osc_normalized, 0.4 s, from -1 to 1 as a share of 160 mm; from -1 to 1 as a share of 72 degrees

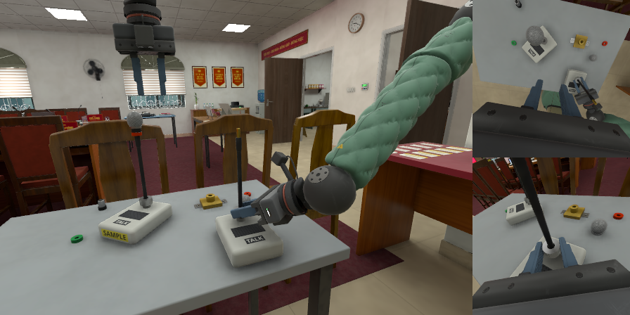R 667 108 67, 69 59 -42, 65 -76 0, 31. L 740 279 343, 0 0 -100, 0 -100 0, 34. Camera 205 248 316, 93 -27 -25, -28 -96 -3

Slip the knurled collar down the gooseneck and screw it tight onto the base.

[0.006, 0.002, -0.006, 0.003, 0.005, -0.434, 0.55, -0.002, 0.001, 0.001, 0.000, 0.000, 0.001, 0.39]
